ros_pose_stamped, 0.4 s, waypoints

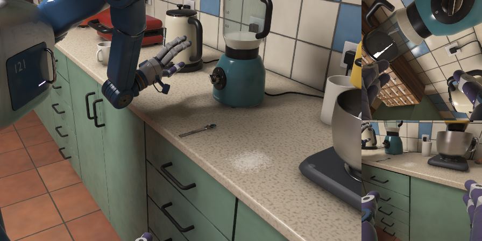R 613 -337 71, 37 92 -14, 93 -35 13, 126, tips 0 -75 146, 12 74 147, -12 74 147. L 457 359 158, 65 69 32, -21 57 -79, 100, tips 0 59 146, 12 -58 147, -12 -58 147. Camera 689 -731 494, -19 87 -45, 98 22 1
right_pose: {position: {x: 0.6134, y: -0.3372, z: 0.0706}, orientation: {x: -0.596, y: -0.462, z: -0.567, w: 0.331}}
right_gripper: {position: 0.1261}
right_thumb: {thumb_x: 0.0000, thumb_y: -0.0749, thumb_z: 0.1456}
right_index: {index_x: 0.0115, index_y: 0.0737, index_z: 0.1467}
right_middle: {middle_x: -0.0115, middle_y: 0.0737, middle_z: 0.1467}
left_pose: {position: {x: 0.4567, y: 0.3587, z: 0.1582}, orientation: {x: -0.458, y: 0.358, z: -0.071, w: 0.811}}
left_gripper: {position: 0.0998}
left_thumb: {thumb_x: 0.0000, thumb_y: 0.0589, thumb_z: 0.1458}
left_index: {index_x: 0.0115, index_y: -0.0579, index_z: 0.1469}
left_middle: {middle_x: -0.0115, middle_y: -0.0580, middle_z: 0.1465}

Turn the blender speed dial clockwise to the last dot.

right_pose: {position: {x: 0.6133, y: -0.3372, z: 0.0704}, orientation: {x: -0.596, y: -0.461, z: -0.567, w: 0.332}}
left_pose: {position: {x: 0.4550, y: 0.3589, z: 0.1594}, orientation: {x: -0.455, y: 0.353, z: -0.069, w: 0.815}}
left_gripper: {position: 0.1001}
left_thumb: {thumb_x: 0.0000, thumb_y: 0.0592, thumb_z: 0.1458}
left_index: {index_x: 0.0115, index_y: -0.0583, index_z: 0.1469}
left_middle: {middle_x: -0.0115, middle_y: -0.0578, middle_z: 0.1471}
